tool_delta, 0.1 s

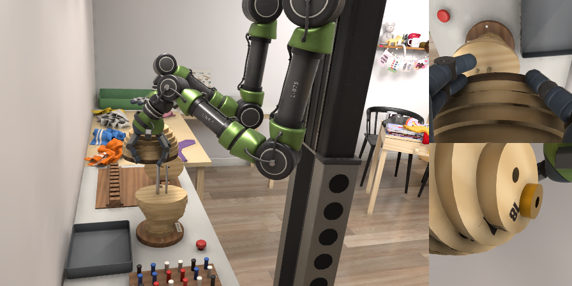R -205 347 1109, -25 55 -80, -14 -84 -53, 126, tips 0 -105 125, 12 102 129, -12 102 129. L -170 419 1020, 1 100 9, -100 1 -7, 53, tips 0 34 145, 12 -32 146, -12 -41 147. Base. Camera 740, 2 33 94, 100 -7 0

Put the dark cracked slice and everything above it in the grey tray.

R473528549492512497500t500515511i500500500m500500500 L517538499498498486485t500498500m500508499 B500500500
